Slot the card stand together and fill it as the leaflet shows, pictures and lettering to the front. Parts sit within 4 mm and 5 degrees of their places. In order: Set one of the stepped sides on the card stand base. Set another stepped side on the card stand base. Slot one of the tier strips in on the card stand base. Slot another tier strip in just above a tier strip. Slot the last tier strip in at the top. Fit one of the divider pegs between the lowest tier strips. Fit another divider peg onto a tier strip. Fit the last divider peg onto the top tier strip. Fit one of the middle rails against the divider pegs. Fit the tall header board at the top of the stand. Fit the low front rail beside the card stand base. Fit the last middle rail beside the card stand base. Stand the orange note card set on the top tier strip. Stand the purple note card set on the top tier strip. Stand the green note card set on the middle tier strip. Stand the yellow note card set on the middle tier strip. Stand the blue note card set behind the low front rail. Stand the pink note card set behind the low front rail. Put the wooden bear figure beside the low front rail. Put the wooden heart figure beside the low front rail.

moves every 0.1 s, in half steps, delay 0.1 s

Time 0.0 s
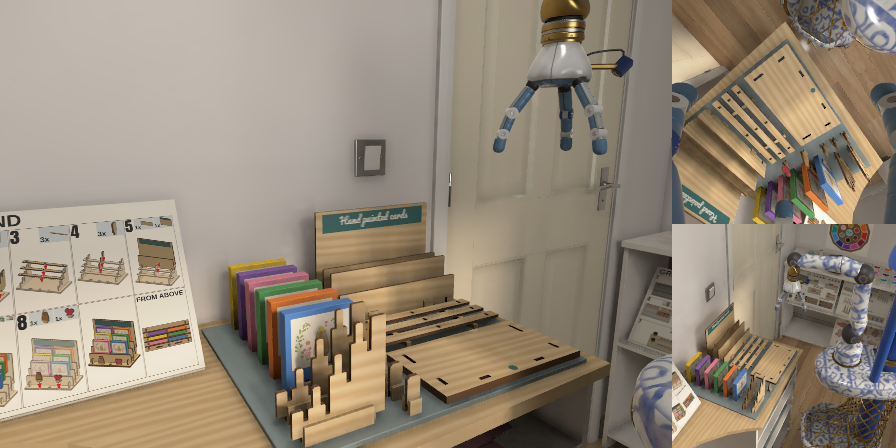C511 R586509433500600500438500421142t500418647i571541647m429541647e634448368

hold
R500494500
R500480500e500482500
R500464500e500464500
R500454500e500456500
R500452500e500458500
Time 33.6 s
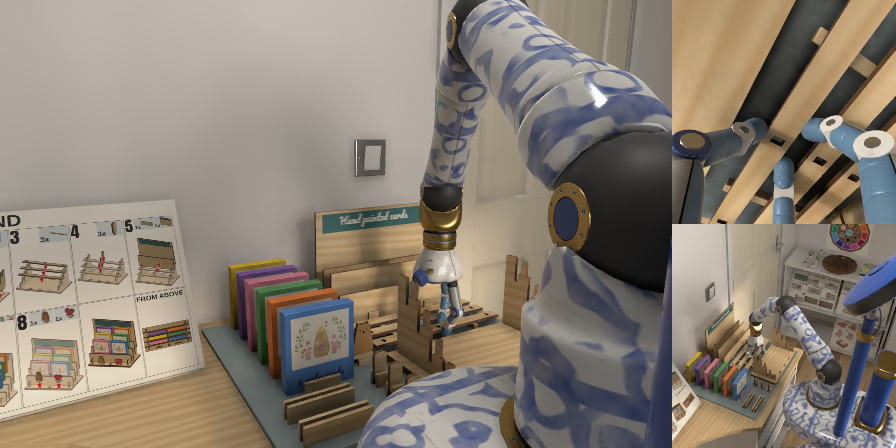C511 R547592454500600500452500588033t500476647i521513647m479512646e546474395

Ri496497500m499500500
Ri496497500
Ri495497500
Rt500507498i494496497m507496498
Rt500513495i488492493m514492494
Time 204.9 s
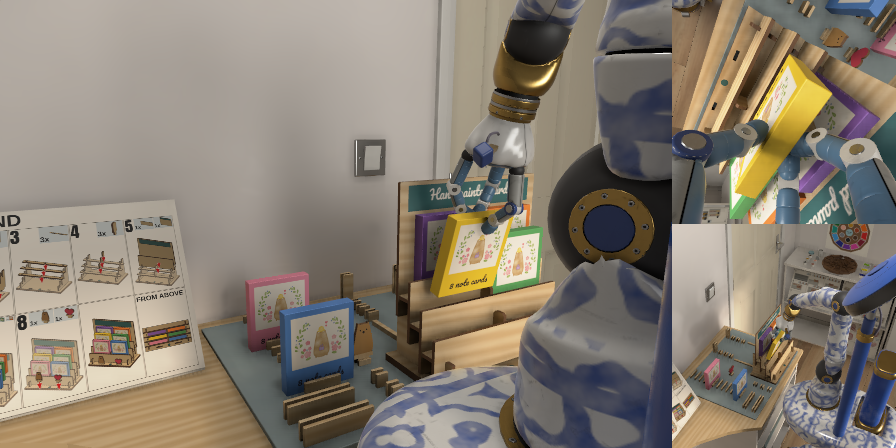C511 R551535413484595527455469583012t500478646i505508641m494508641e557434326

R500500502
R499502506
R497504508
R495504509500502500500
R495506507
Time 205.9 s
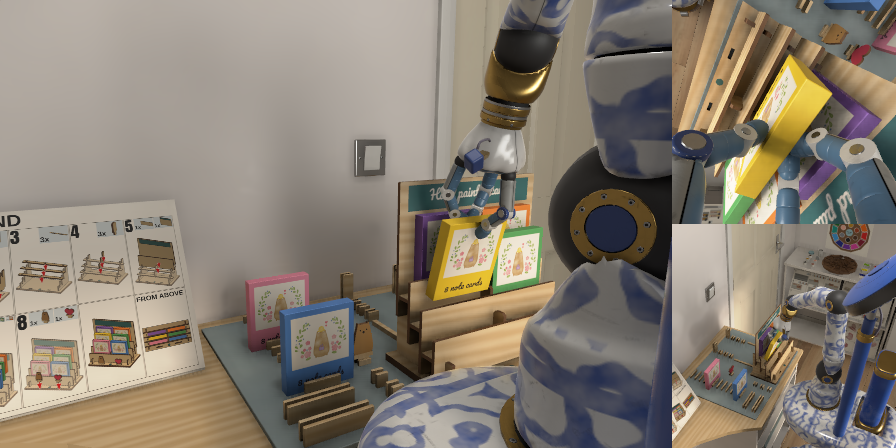C511 R550537416485595526455470584012t500478646i505508641m494508641e553435331

R496508504
R496508504
R498508504498500500500
R498510504
R498510504498500498500
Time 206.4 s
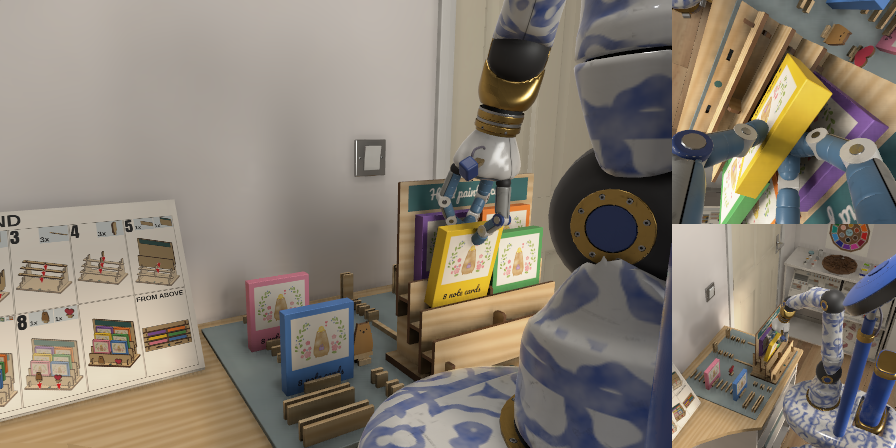C511 R549540417486596525455472585012t500478646i505508641m494508641e550435335

R498508504
R498508504
R498510504500500500500
R498510504
R496510504498500498500
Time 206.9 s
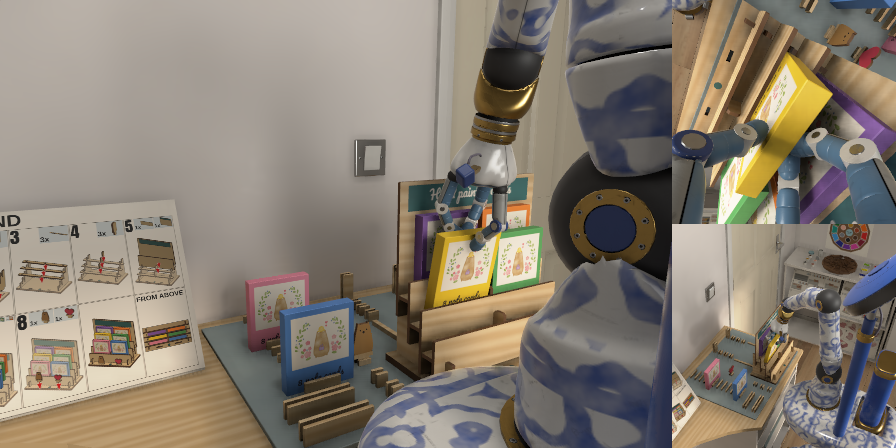C511 R549542418487596523455473585012t500478646i505508641m494508642e547436338

R496510504e481504514
R496510504
R498508504500500500500
R500506504
hold
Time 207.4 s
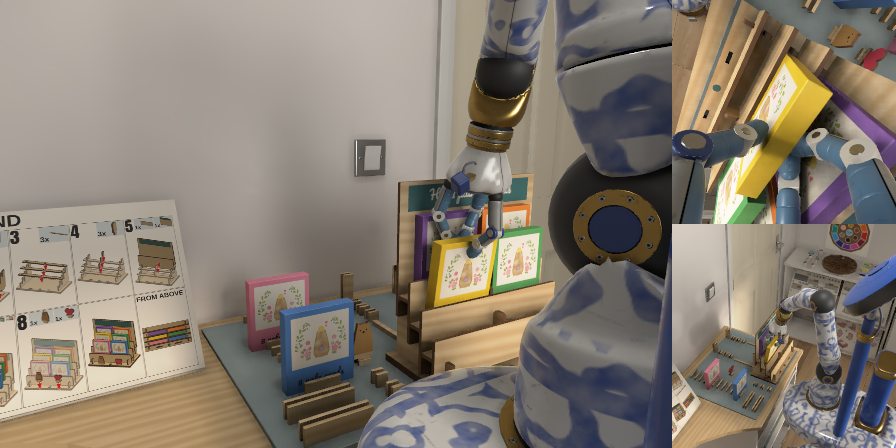C511 R548546419488597521454475586012t500478646i505508642m494508642e543437342

hold
R500500500500500500500t500521490i486488489m514488489
Rt500509497i494494496m506494496
Rt500499500i500500501m500500501
Ri501500500m499500500
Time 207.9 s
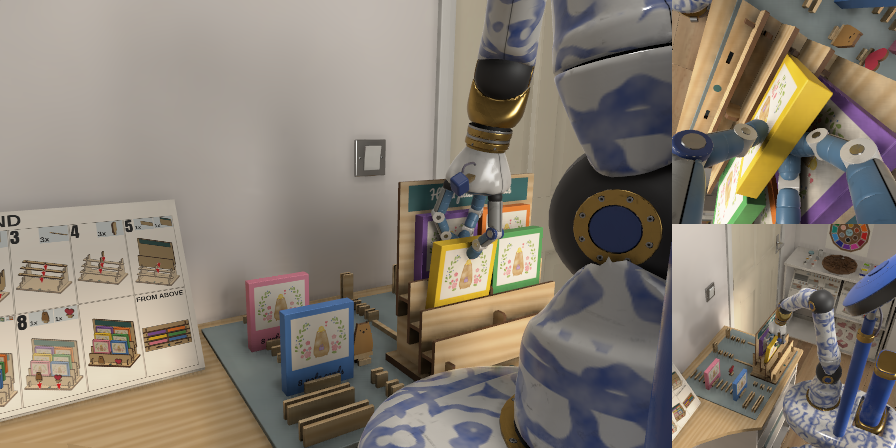C511 R548546420488597521454476586014t500477646i506509642m494509642e543437342

Rt500499500i501501500m499501500
Rt500499499i502501499m498501499
Rt500499499
hold
Rt500499500
R500500500
Ri501500500m499500500
Rt500501501i508502503m492502503
Rt500502501i510502504m490502504
R500498500i509502504m490502504
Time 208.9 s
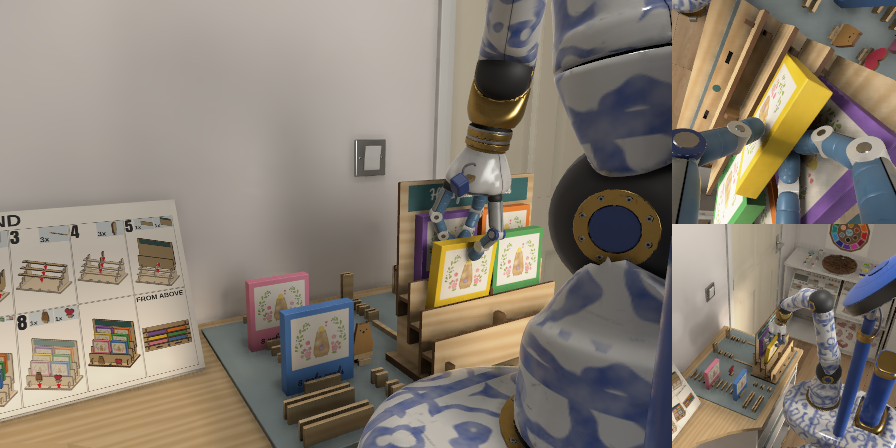C511 R548546420488597521454476586022t500474646i511511642m490511643e543437342

R500486502506500503500i506501502
R500468502513500507500m496500501
R501460494511500505500
R501462486506500503500i501500500m499500500
R494470477500500502500i501500500
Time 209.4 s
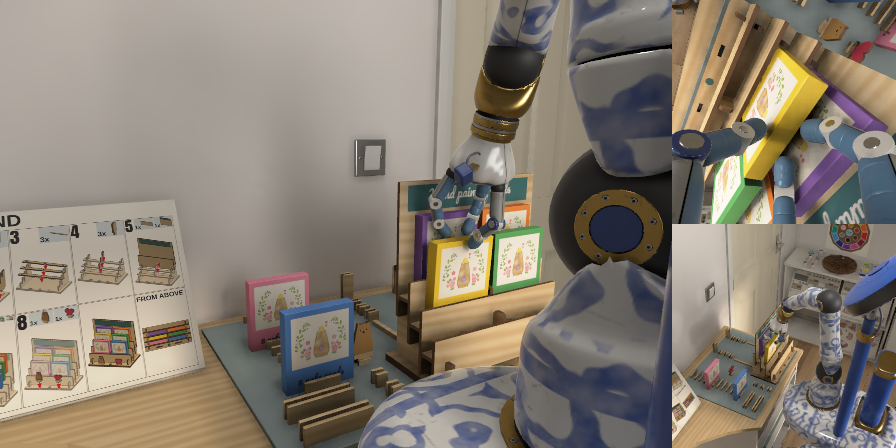C511 R548540419485595527455469584032t500475647i520512646m479512646e549435336

R484476465496500498500
R463488456
R439498452498500496500t500498500i502501500m498501500
R421512456496500496500t500496500i504502500m496502500
R408524463494500497500t500496500
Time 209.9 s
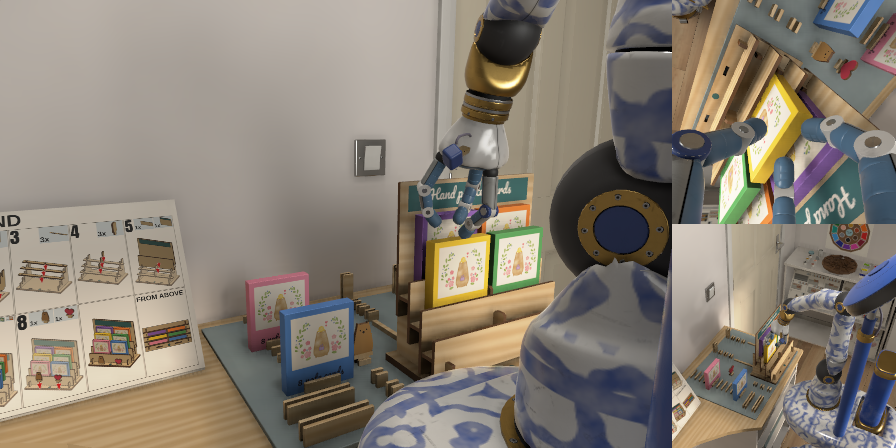C511 R540535410486595527455470584034t500475647i521513646m479512646e559435324

R405536478494500497500
R406544490494500499500
R408550503492500499500
R409554513492500499500
R410556521494498499500
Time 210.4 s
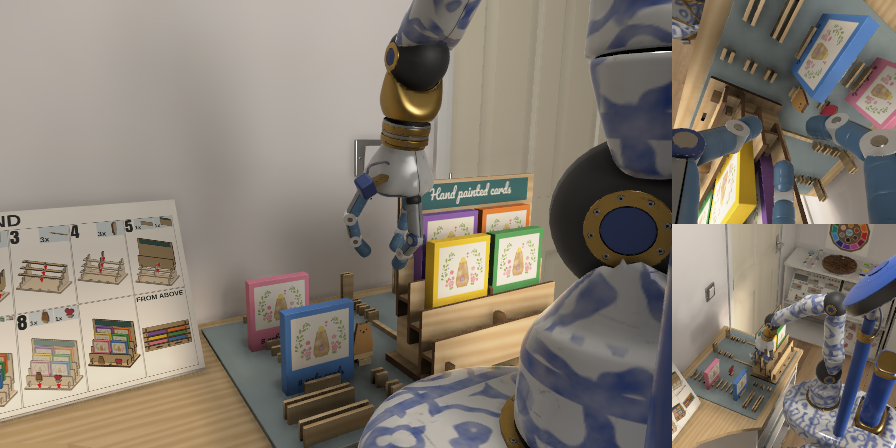C511 R515545404490597521454477586042t500471647i525514646m475514646e547435332

R414554525494498501500
R428548524494498501500
R444538520496498500500
R467520513
R488506505
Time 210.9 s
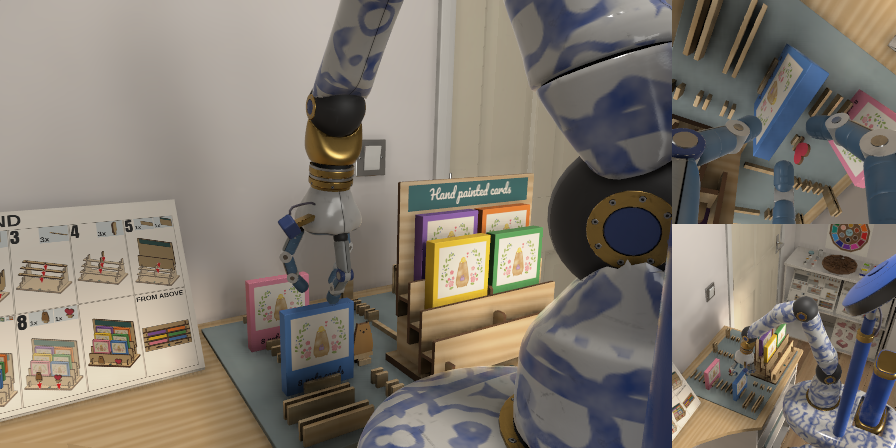C511 R494559409492599515453483586042t500471647i525514646m475514646e525442347

hold
hold
R500516502
R500532502
R500536504
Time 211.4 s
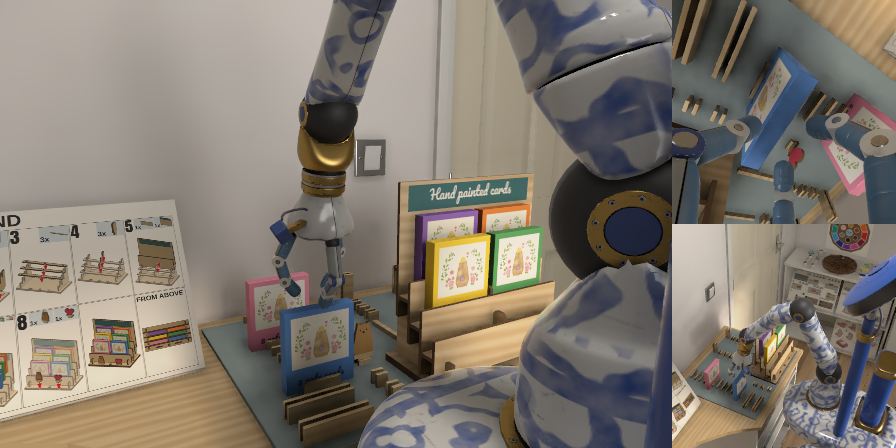C511 R492561410491598515453482586042t500471647i525514646m475514646e524443349

R500532502
R500518500
R500506500
hold
Rt500503500i498499500m502499500
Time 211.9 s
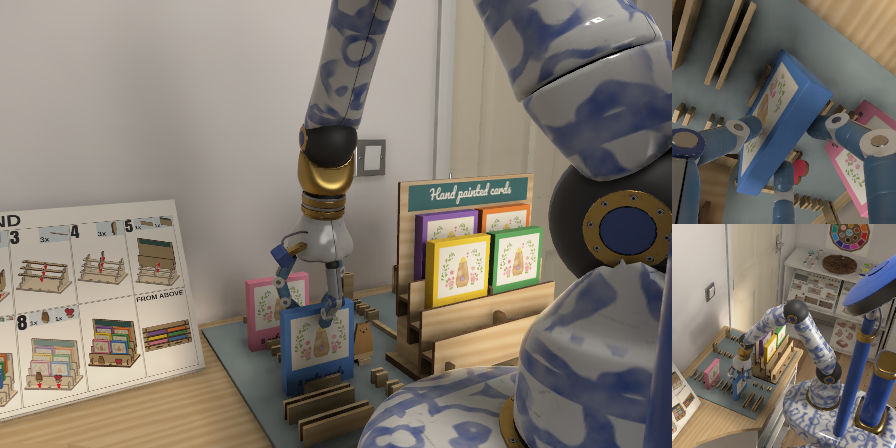C511 R492568410491598515453482586042t500471647i525514646m475514646e521445352

Rt500509500i493496500m507496500
Rt500512500i490494500m510494500
Rt500504499i496498499m504498499
Rt500511494i486492492m514492492
Rt500521488i476485483m525485483
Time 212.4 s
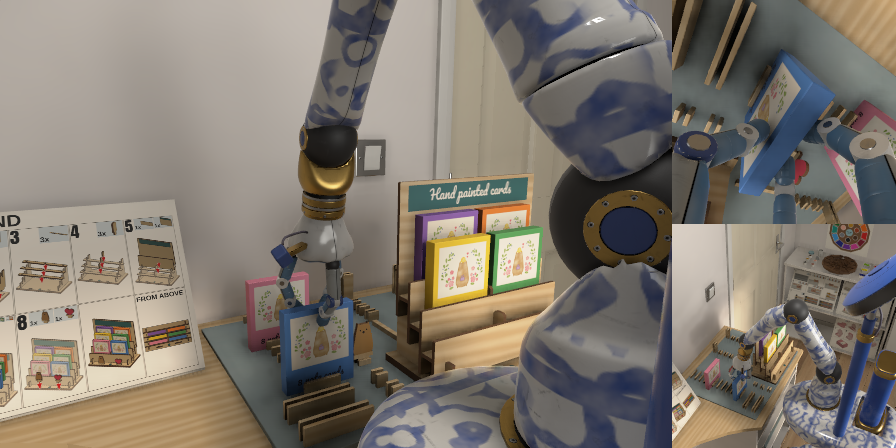C511 R492568410491598515453482586028t500478647i518512646m482512647e521445352

Rt500526485i472482479m528482479
Rt500526485i478483482
R500498502500500500500i483484485m517483484
hold
hold
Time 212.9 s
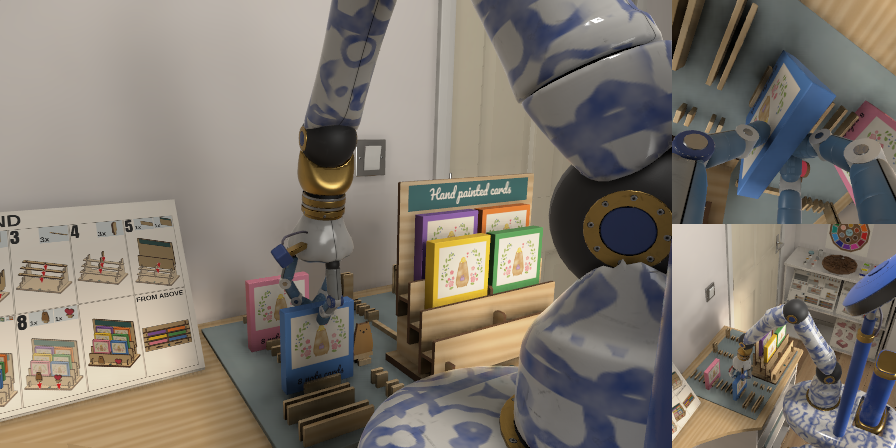C511 R492568410492599514453483587014t500479646i506510641m494510641e521445353

R500472500
R500442500
R502428498
R505428491
R520438484i485485487m516485486
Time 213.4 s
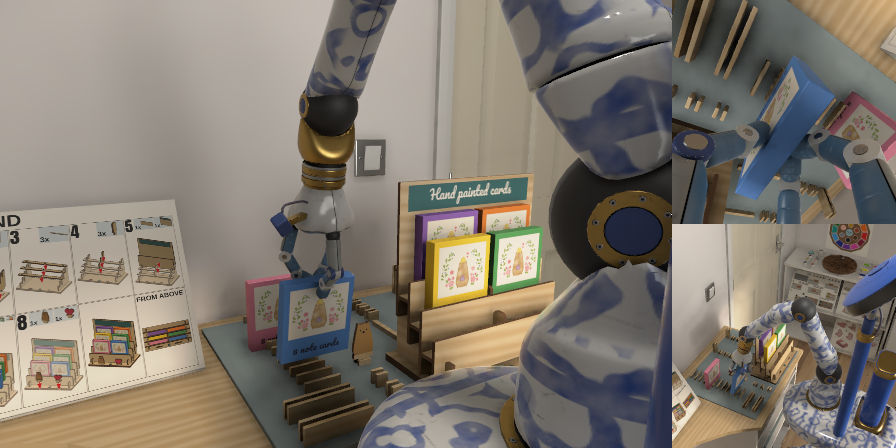C511 R493556410492598515453483586012t500479646i505509640m494509640e525442347

R535454472498502500500
R556466460496502500500
R573470450494502501500
R585476449494504503500
R590482455
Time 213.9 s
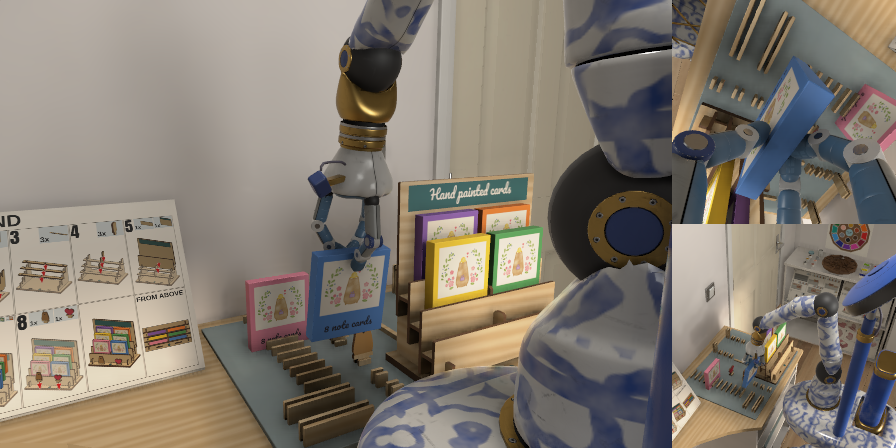C511 R507545400490599513454484588012t500479646i505509640m494509640e542436335

R589484469498502500500
R591488487
R597492506502500500500
R599492522506500501500
R600494532506500501500
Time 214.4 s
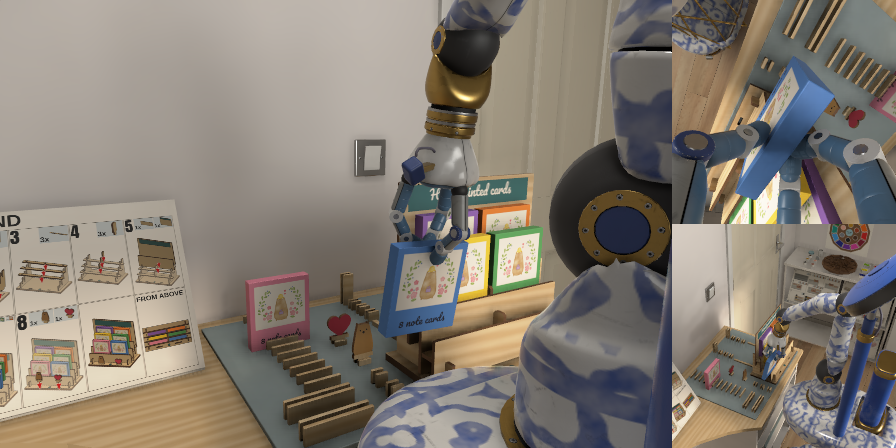C511 R533541396488598514456482588012t500479646i505509640m494509640e558435323

R596496536508500499500
R595496542510500499500e502500516
R597496542510500499500
R597498544508498499500
R595502546508498499500
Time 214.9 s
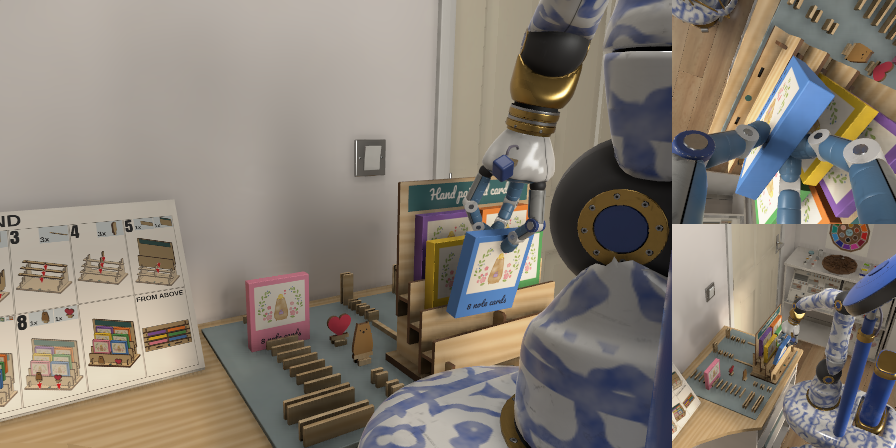C511 R558540407485597521455474586012t500479646i505509640m494509640e560435325

R594504551510500499500
R588508551510500499500
R569514545
R548518537504500500500
R524512522
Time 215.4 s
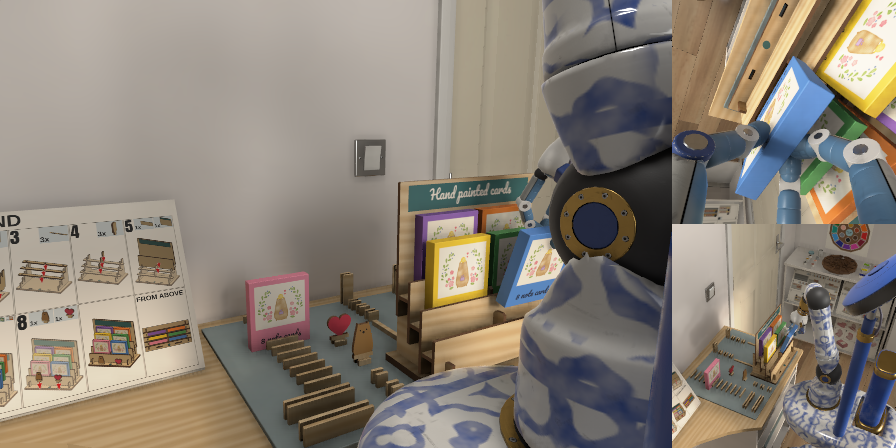C511 R580542420483595527455469583012t500479646i505509640m494509640e545438349

hold
hold
hold
R500500500
R498504502
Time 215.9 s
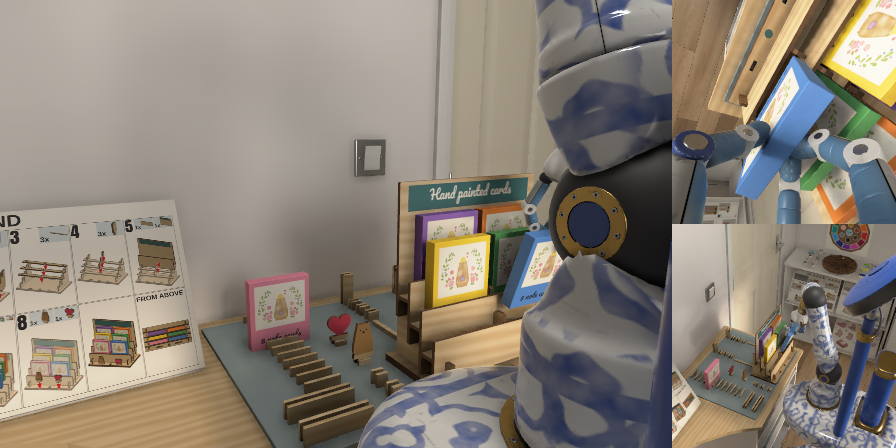C511 R581543422484595528455468583012t500479646i505509640m494509640e545440354

R496508502500500498500
R496508504
R497508506500500498500t500526485i485485488
R497508506
R497508506498500498500
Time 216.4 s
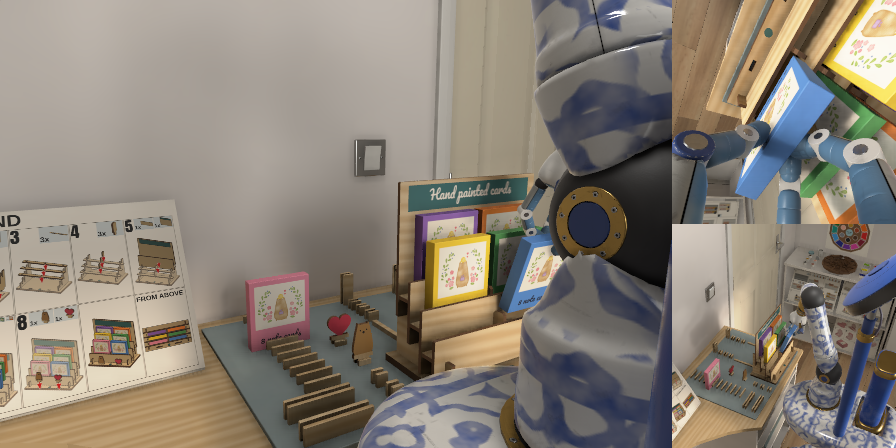C511 R581546423485595527454469583012t500479646i505509640m494509640e544441356

R497506506
R497508506
R496508504498502500500
R496508504
R497508506498500498500i484485486
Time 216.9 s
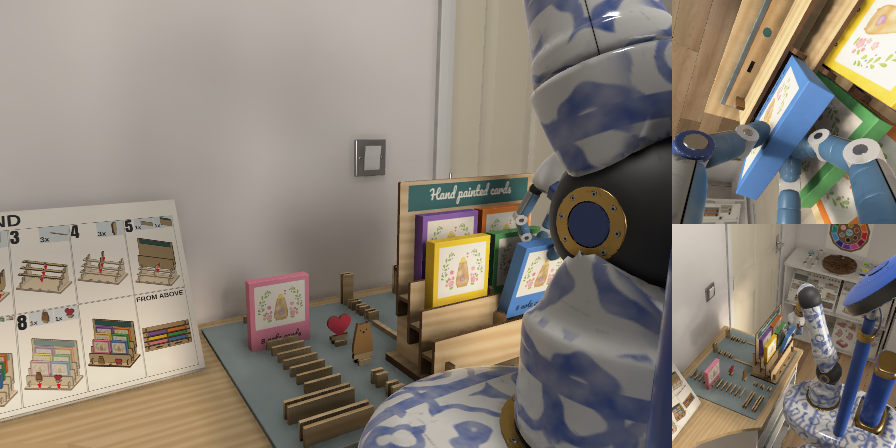C511 R580548424486596526455471584012t500479646i505509640m494509640e543442359

R497508506
R496510504
R498510504500500500500
R499508506
R497508506498500498500
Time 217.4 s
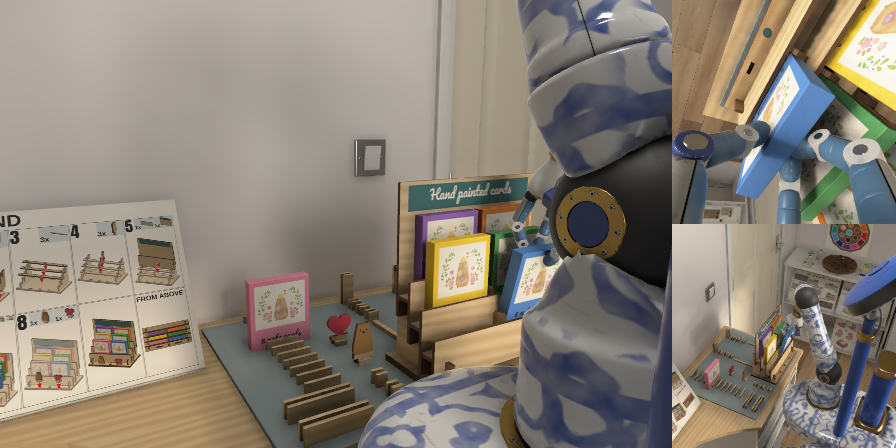C511 R579551425487596524454472585013t500479646i505510640m494509640e542444362

R496510504
R496510504
R496508504500500500500
R497508506e491510513
R497510506500500500500e491510515
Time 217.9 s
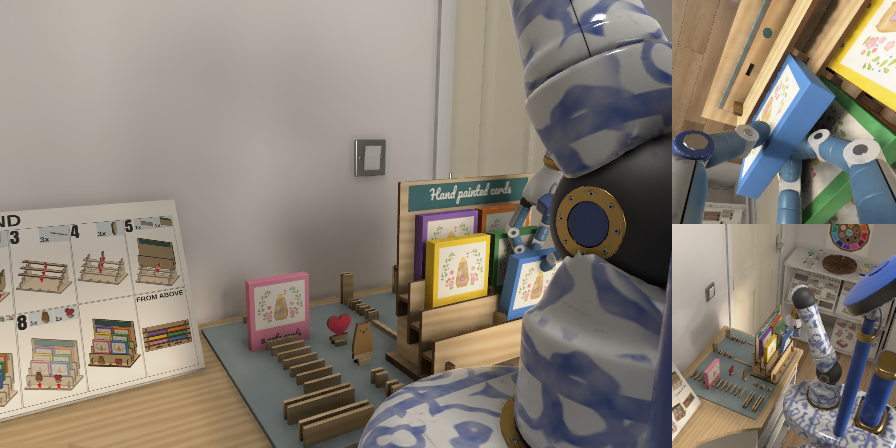C511 R578553427488597522454475585013t500479646i505510640m494510640e541445364

R496508504500500500500e497504508
Re502500502
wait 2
Rt500525486i485485487m517486486
Rt500517492i493490495m509491494
Rt500504498i507498503m493497502
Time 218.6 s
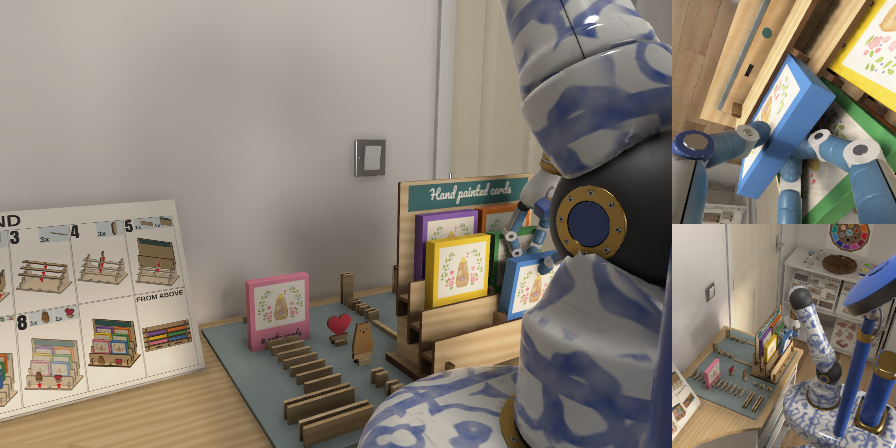C511 R578555427488597521454476585013t500480645i505510640m494510641e539447367

Rt500496501i515502506m485502506
Rt500496501i517503506m483502506
R500500500500500500500t500496501i515503504m485503504
Ri507501501m493502501
Rt500499500i501500500m499500500
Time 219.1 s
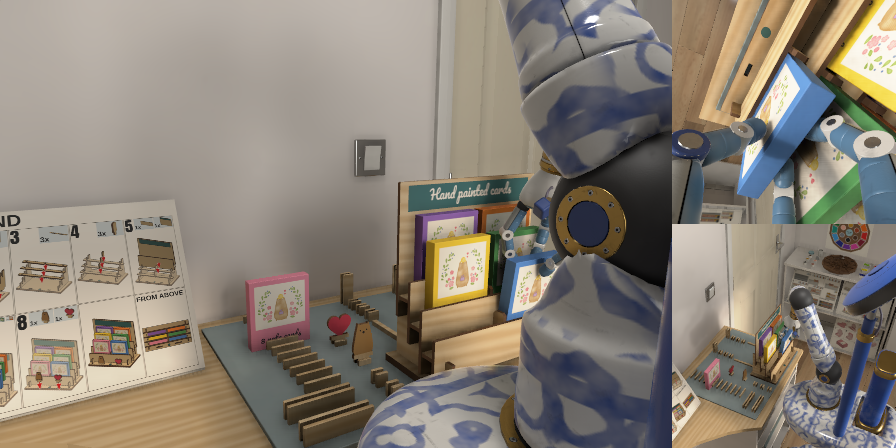C511 R578555428488597522454475585034t500475647i522513647m478512647e539447366

Rt500501500i498499500m502499500
hold
hold
hold
R500482500506500503500
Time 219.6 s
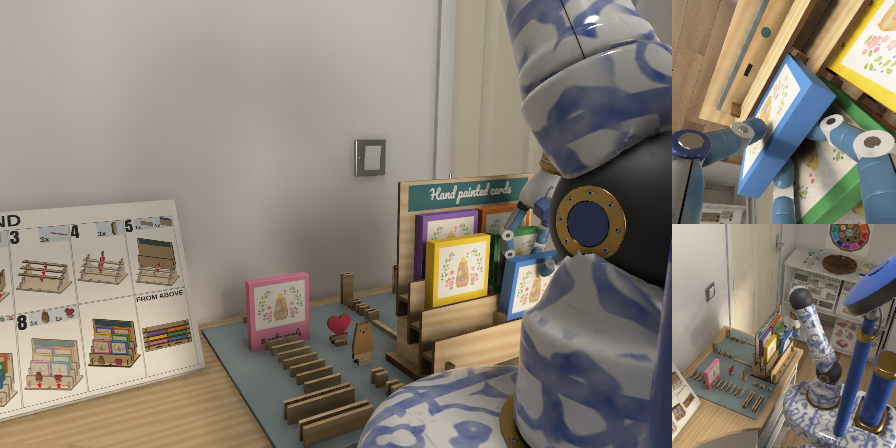C511 R578555428488597522454475585034t500475647i522512647m478512647e539447366

R500464500513500507500
R501458492511500507500
R498462484
R489468473500500500500
R476472462
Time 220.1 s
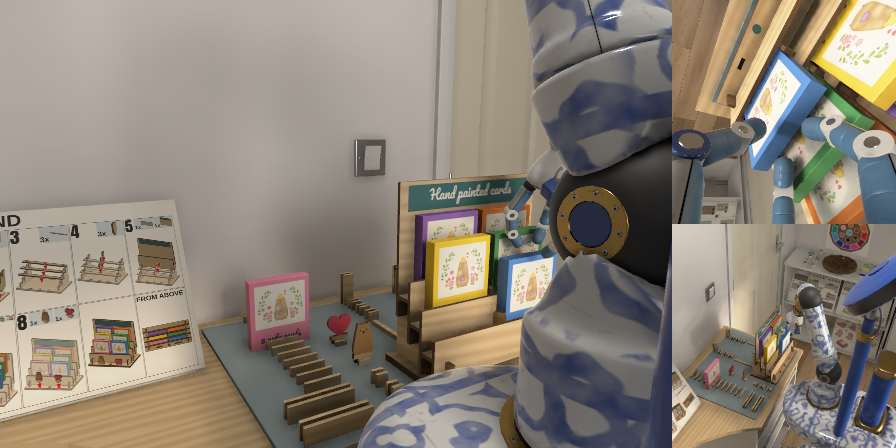C511 R577546425485595528455468583034t500475647i522512647m478512647e543442358

R451474457498500498500
R425476455498500496500t500498500i502501500m498501500
R407480457t500496500i503502500m497502500
R400486462498502498500
R398486466500502498500
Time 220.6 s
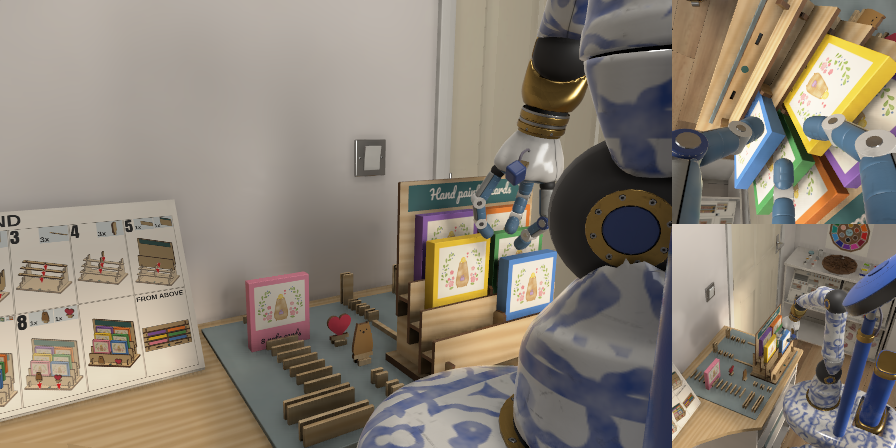C511 R560540413487595527454470584039t500472647i524513647m476513647e554435332

R396486468500502498500
R396490470
R397498474498500498500
R393508481498500498500
R392518489
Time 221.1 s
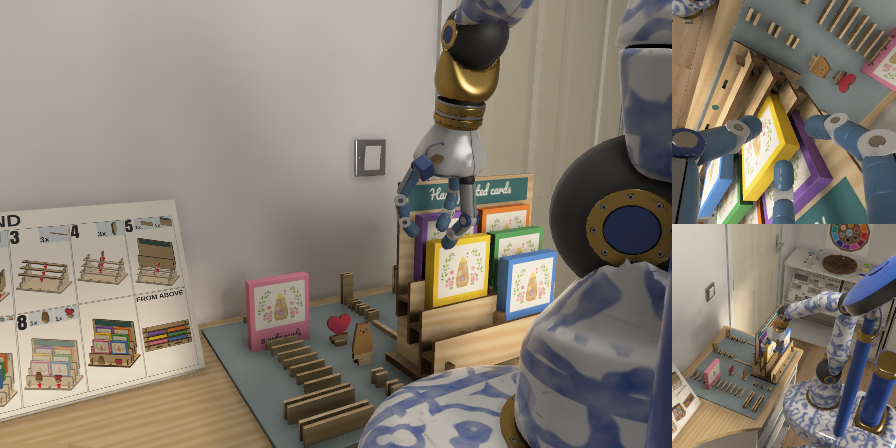C511 R532538405492596528454471584041t500471647i525514647m475514647e561435323

R398526506496500500500
R404530526494500501500
R410534547494500501500
R418534563494500501500
R425536572494498503500
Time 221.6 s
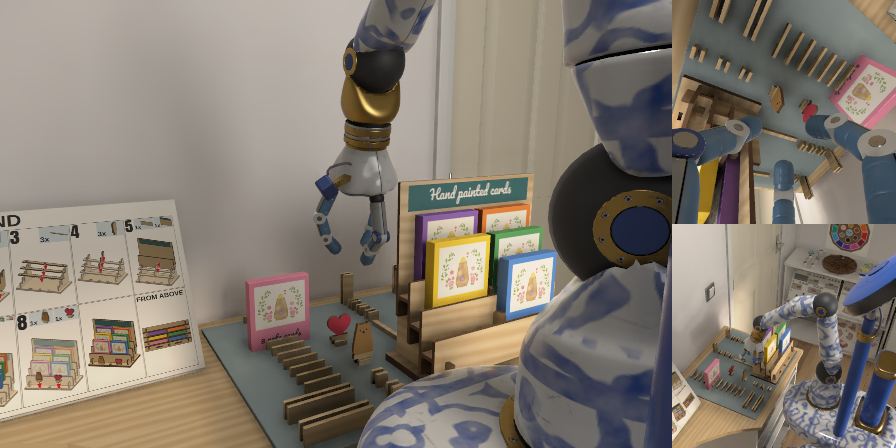C511 R507544410493597525454475585042t500471647i525514647m475514647e541436335

R428536578494498503500
R430536582494498503500
R432536581496498502500
R434534581496500502500
R434534579496500502500
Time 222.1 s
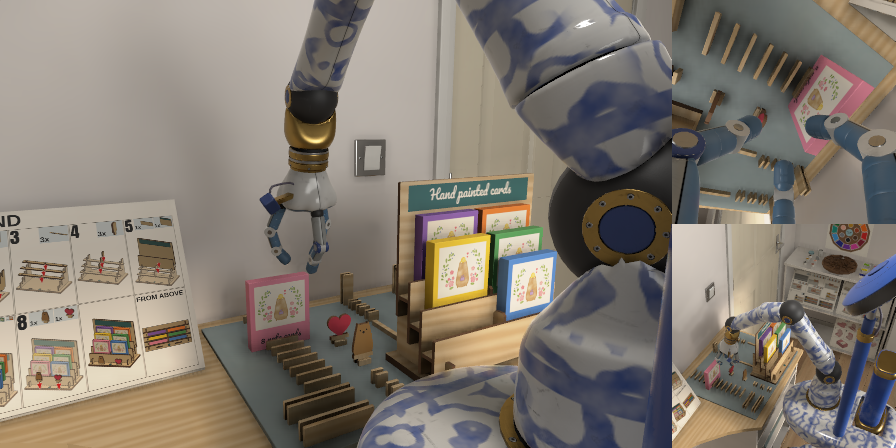C511 R485554432493598518453481586042t500471647i525514647m475514647e518447356

R445530568496498502500
R459524550496498502500
R481514528
R495506511
hold
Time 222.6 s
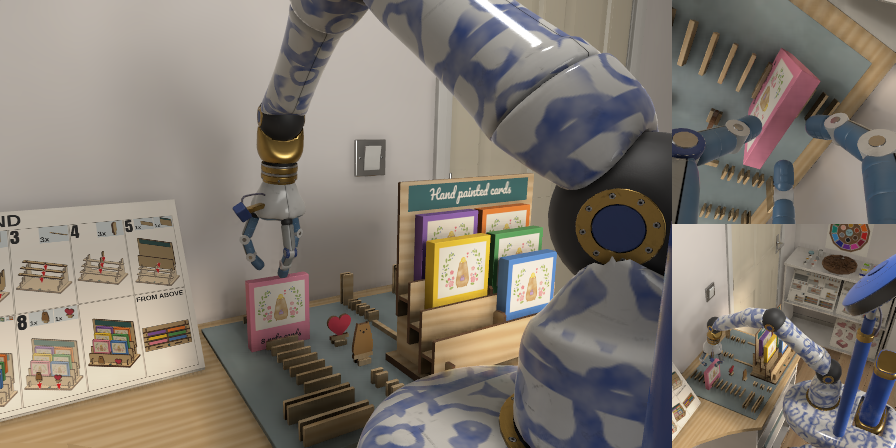C511 R474560445492599514453484587042t500471647i525514647m475514647e509462369

hold
R498516502
R498532502
R500538502
R500532502
